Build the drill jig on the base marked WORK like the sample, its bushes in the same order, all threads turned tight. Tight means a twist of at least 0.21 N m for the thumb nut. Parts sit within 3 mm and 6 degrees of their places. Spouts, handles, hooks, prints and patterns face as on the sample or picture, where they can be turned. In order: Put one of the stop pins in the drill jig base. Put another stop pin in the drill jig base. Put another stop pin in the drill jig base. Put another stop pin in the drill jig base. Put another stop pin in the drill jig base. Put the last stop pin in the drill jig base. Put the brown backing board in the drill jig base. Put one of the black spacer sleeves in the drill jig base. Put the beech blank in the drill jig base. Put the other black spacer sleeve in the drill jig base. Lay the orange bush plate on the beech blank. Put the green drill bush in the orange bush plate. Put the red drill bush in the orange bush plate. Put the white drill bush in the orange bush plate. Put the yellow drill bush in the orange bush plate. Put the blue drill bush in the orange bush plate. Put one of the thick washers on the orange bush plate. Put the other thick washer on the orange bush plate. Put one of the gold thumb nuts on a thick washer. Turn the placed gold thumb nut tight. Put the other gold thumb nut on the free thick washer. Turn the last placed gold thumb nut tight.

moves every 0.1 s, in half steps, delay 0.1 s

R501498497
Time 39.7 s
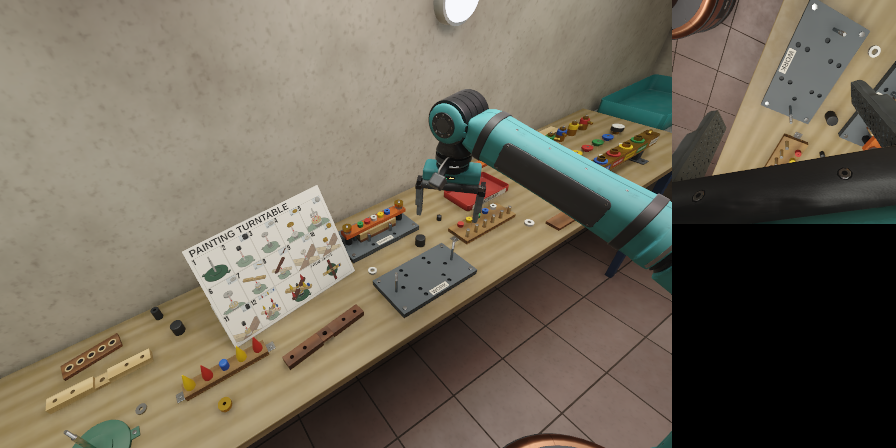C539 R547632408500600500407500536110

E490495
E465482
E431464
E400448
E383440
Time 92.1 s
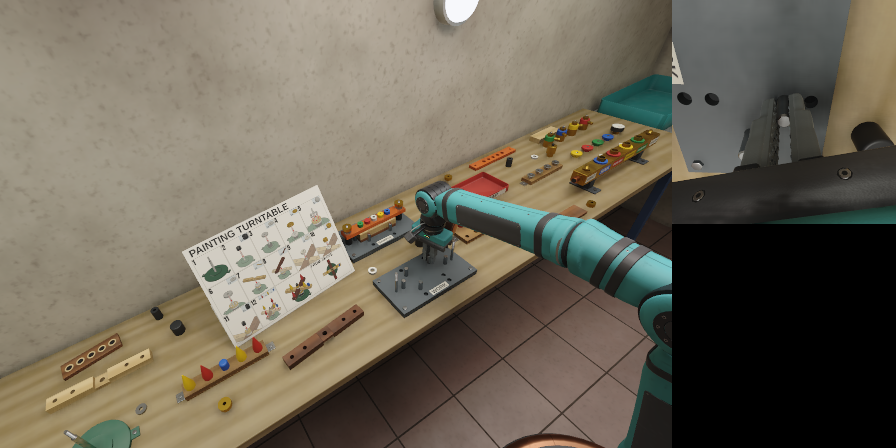C539 R549705444500600500429500571010

hold
hold
R501498496501500499515
hold
hold
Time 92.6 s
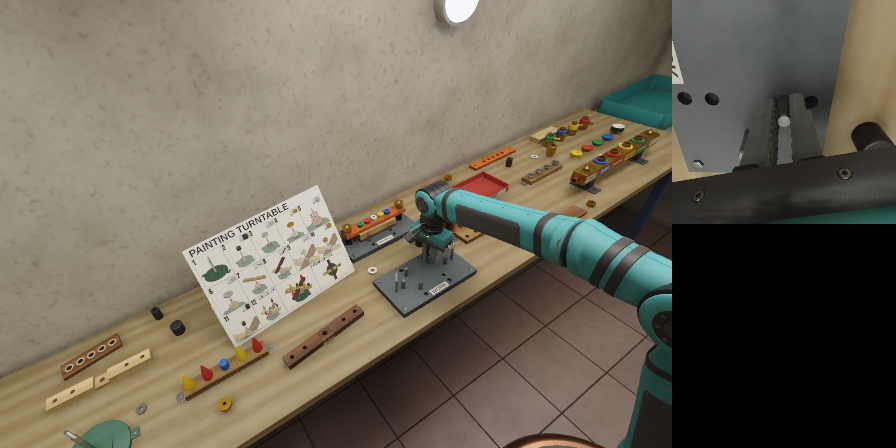C539 R550705444500600500429500571025

R501496499
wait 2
R500490497
R500480497
R501460499
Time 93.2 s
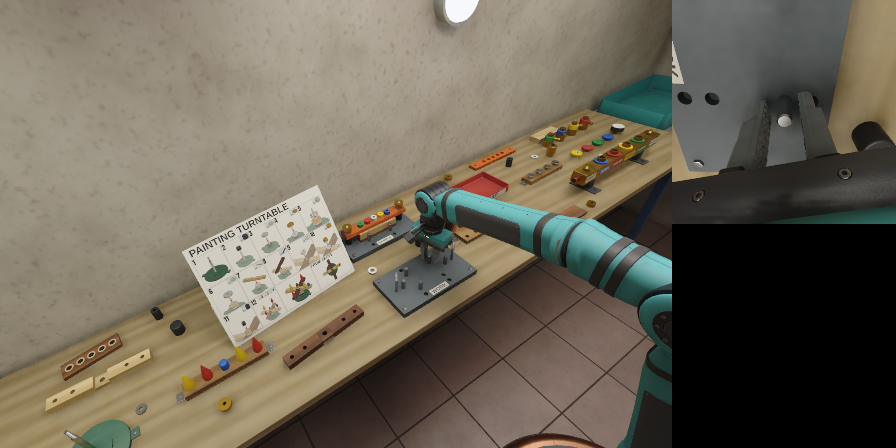C539 R550704444500600500429500571025

R504436499
R516414507
R537402520
R561408538
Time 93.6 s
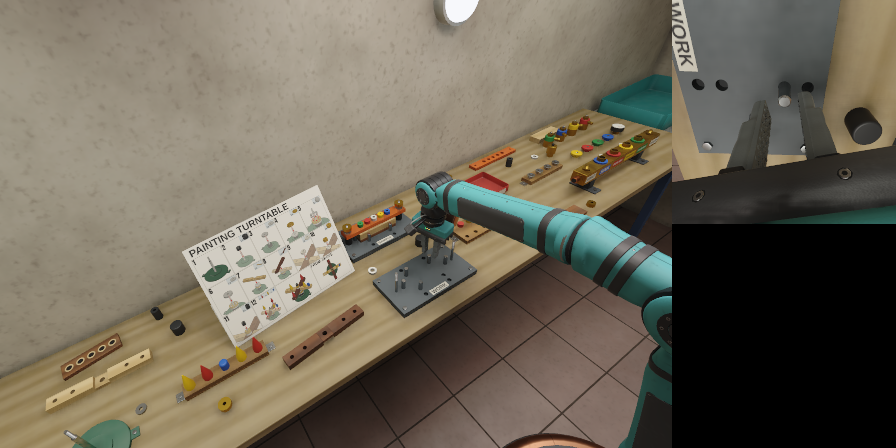C539 R551693445500600500429500571025

R584428552
R598454561
R606474566
R610488568
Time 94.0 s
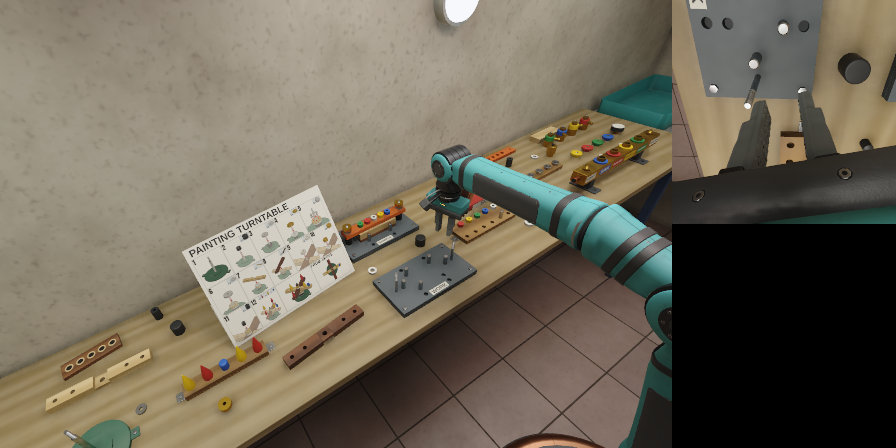C539 R565682454500600500429500571025

R610494568
R610496568
R610496568
R612498569
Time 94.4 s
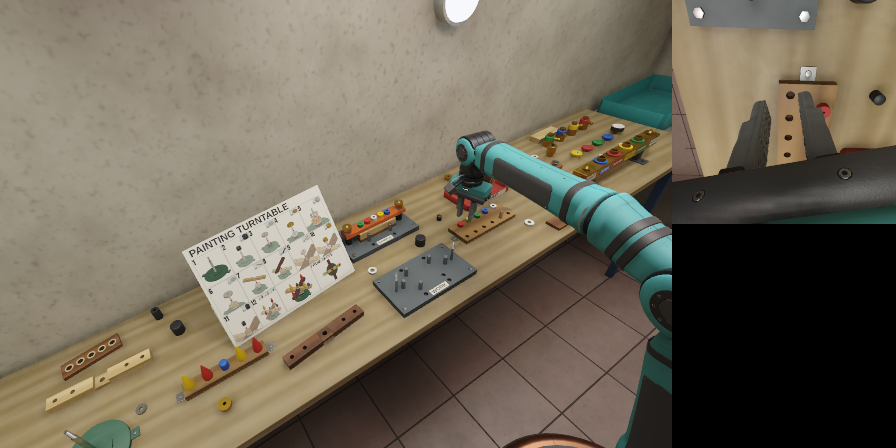C539 R587681468500600500429500571025

R612498569
R610500568
R609506569
R605518565
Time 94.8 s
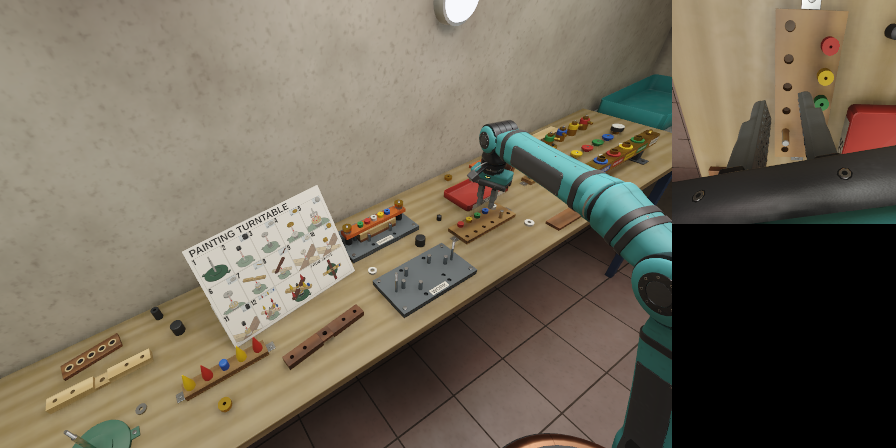C539 R604681479500600500429500571025

R598534561
R576548545
R550558530
R524554513
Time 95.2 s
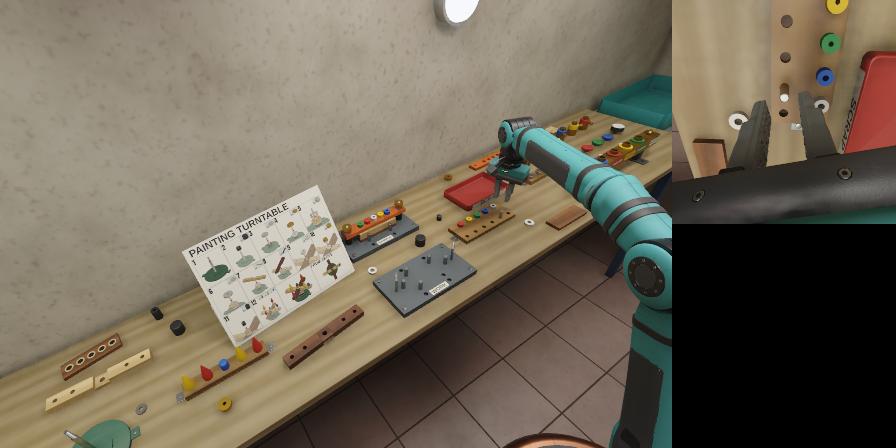C539 R620688490500600500429500571025

R508542503
R503524497
hold
hold
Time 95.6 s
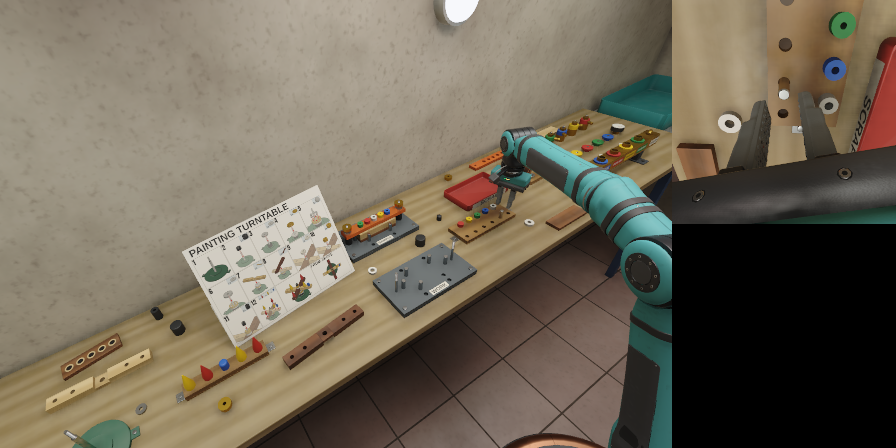C539 R622695491500600500429500571025

hold
R501508499
R500520497
R500538497
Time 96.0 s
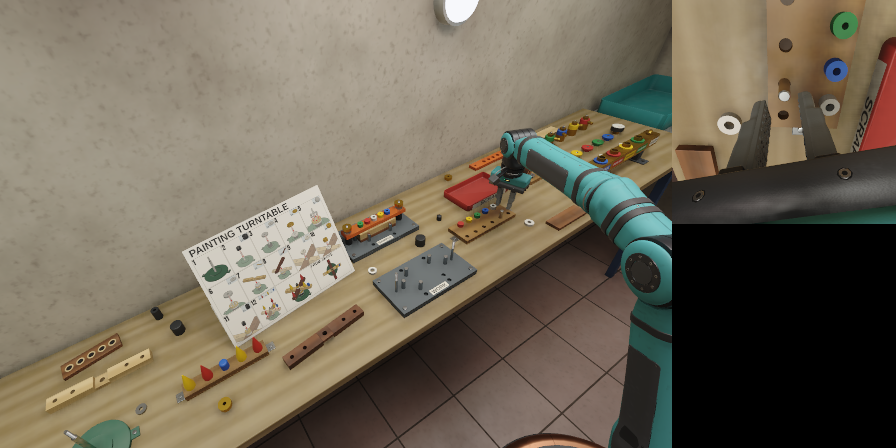C539 R622697491500600500429500571025

R500548497
R501544499
R501532499
R500514497
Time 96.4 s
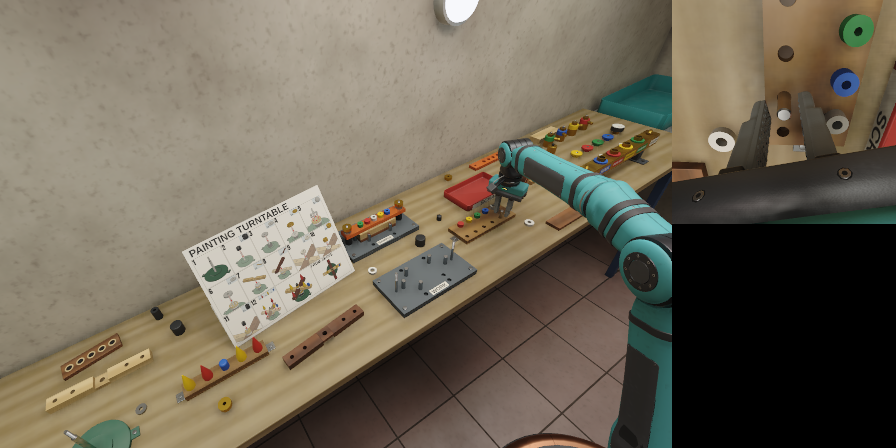C539 R622705491500600500429500571025

hold
R501498496
hold
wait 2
R501496499500500500474
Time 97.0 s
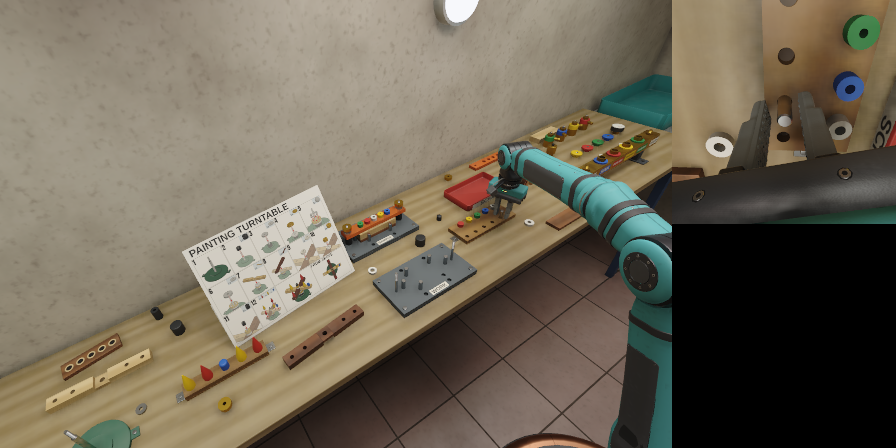C539 R622706491500600500429500571025

hold
hold
R500498497
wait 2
R500496497
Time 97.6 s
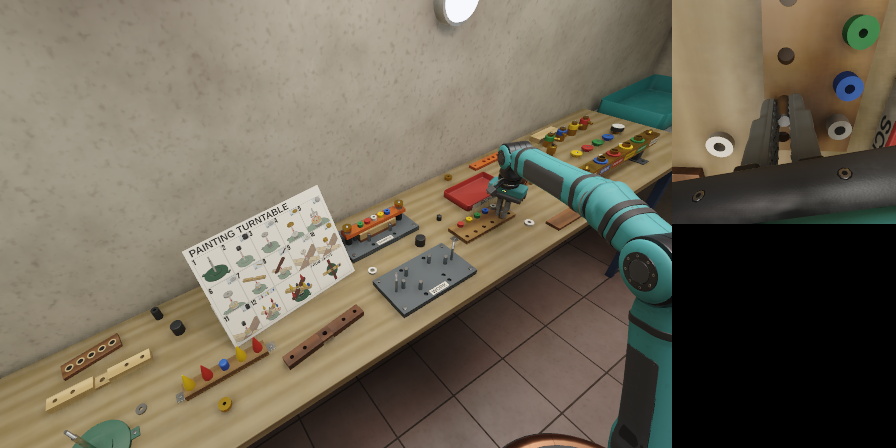C539 R622706491500600500429500571010

R500488497
R501474499
R501450499
R500426497
R490404487
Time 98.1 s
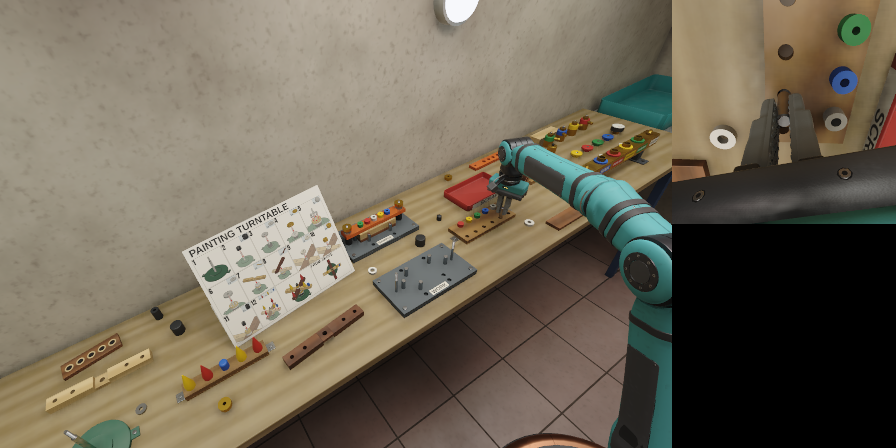C539 R622699491500600500429500571010

R477394475501502501500
R455406452501506501500
R433426434500512500500
R417454416500518500500
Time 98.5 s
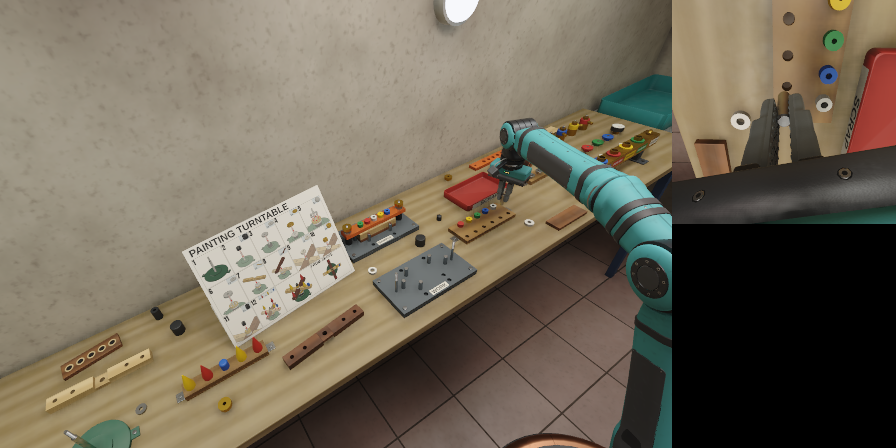C539 R615683484500600501432500573010

R408472411499522501500
R408486408499524502500
R407494408499526502500
R406498409500526500500
